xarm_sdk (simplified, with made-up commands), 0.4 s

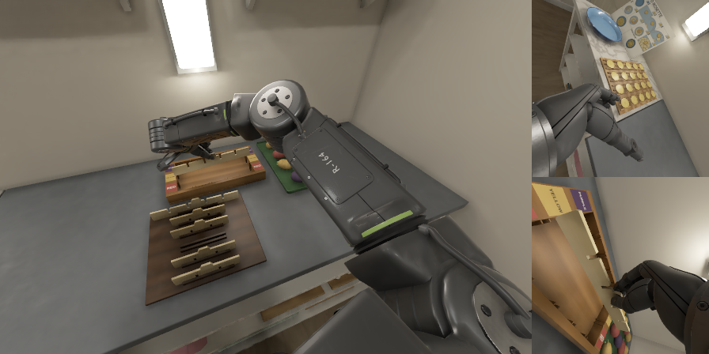R 672 -180 970, -10 -61 -79, 99 -15 -1, 1, tips 13 32 104, 20 45 105, 6 46 105, -8 35 47, -18 35 43. L 422 606 1055, 69 -67 -25, -50 -71 50, 81, tips 13 10 103, 18 -89 104, 3 -90 105, -11 -90 102, -24 -88 86. Base. Head -33 42. Camera 124 -42 1358, 62 -40 -67, -54 -84 0
right.set_servo_cartesian([672.2, -179.6, 969.8, -179.6, 38.1, 81.4])
right.set_gripper_position(6)
right.move_thumb(12.6, 32.3, 104.2)
right.move_index(19.9, 45.2, 105.5)
right.move_middle(5.6, 45.7, 105.2)
right.move_ring(-8.4, 35.2, 47.1)
right.move_little(-18.5, 35.2, 42.5)
left.set_servo_cartesian([422.3, 606.4, 1055.5, 117.0, -55.9, 22.9])
left.set_gripper_position(850)
left.move_thumb(12.7, 10.3, 103.3)
left.move_index(17.7, -89.1, 104.2)
left.move_middle(3.3, -89.6, 105.2)
left.move_ring(-10.5, -90.1, 102.1)
left.move_little(-23.7, -87.9, 85.7)
base.move(0.0, 0.0, 0.0)
head.move(-32.7, 41.9)

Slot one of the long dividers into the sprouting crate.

right.set_servo_cartesian([673.7, -180.7, 961.5, -180.4, 38.5, 79.1])
right.set_gripper_position(0)
right.move_thumb(14.4, 43.4, 100.3)
right.move_index(18.3, 38.4, 102.9)
right.move_middle(4.5, 40.4, 103.1)
right.move_ring(-8.4, 35.3, 46.9)
right.move_little(-18.0, 34.4, 43.2)
left.set_servo_cartesian([421.9, 605.6, 1056.0, 117.0, -55.9, 22.9])
base.move(0.0, -0.1, 0.0)
